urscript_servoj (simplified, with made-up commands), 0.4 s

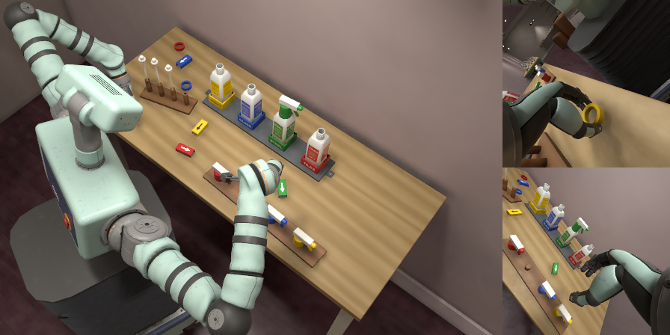R joints 78 101 -31 124 132 -87 48, 429 -257 307, 0 0 -100, 87 50 0, 40, tips 12 13 105, 20 65 106, 6 66 105. L joints 64 122 -92 134 150 -46 -88, 258 345 31, 0 1 -100, -1 100 1, 33, tips 13 -16 104, 20 -62 105, 5 -61 105. Torso joints 179. Base. Camera 75 -755 1385, 27 45 -85, 86 -51 0
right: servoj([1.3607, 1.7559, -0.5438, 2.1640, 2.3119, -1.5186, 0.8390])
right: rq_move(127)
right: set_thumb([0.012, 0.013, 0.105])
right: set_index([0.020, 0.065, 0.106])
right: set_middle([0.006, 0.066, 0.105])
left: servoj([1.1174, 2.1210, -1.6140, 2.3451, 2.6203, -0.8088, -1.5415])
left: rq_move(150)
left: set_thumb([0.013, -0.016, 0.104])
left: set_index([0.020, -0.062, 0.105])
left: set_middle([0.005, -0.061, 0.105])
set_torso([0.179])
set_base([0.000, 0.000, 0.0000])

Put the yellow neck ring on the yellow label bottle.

right: servoj([1.3609, 1.7544, -0.5444, 2.1632, 2.3109, -1.5193, 0.8394])
right: set_thumb([0.013, 0.012, 0.105])
left: servoj([1.1998, 2.1956, -1.4095, 2.3476, 2.7443, -0.9750, -1.2593])
left: rq_move(196)
left: set_thumb([0.014, -0.028, 0.102])
left: set_index([0.020, -0.053, 0.104])
left: set_middle([0.005, -0.054, 0.104])
set_base([0.000, 0.000, -0.0001])
